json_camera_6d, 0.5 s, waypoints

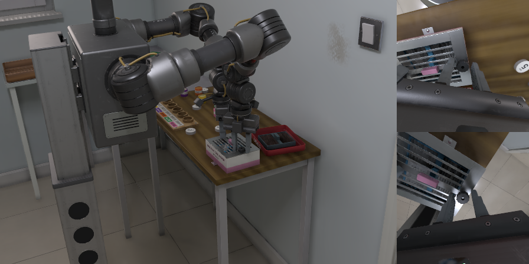R 147 55 1573, 5 90 43, 91 13 -38, 35. L 88 2 1689, 5 90 43, -1 -43 90, 35. Base. Camera 1592, -5 -90 -43
{"right": {"position": [0.147, 0.055, 1.573], "rotation": [0.401, -0.412, 0.818, 0.914, 0.128, -0.384], "gripper": 0.035}, "left": {"position": [0.088, 0.002, 1.689], "rotation": [-0.999, 0.052, 0.016, -0.008, -0.434, 0.901], "gripper": 0.035}, "base": [0.000, 0.000, 0.000]}

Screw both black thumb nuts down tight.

{"right": {"position": [0.147, 0.055, 1.573], "rotation": [0.402, -0.411, 0.818, 0.914, 0.129, -0.385], "gripper": 0.021}, "left": {"position": [0.088, 0.002, 1.689], "rotation": [-0.999, 0.052, 0.017, -0.007, -0.434, 0.901], "gripper": 0.021}, "base": [0.000, 0.000, 0.000]}
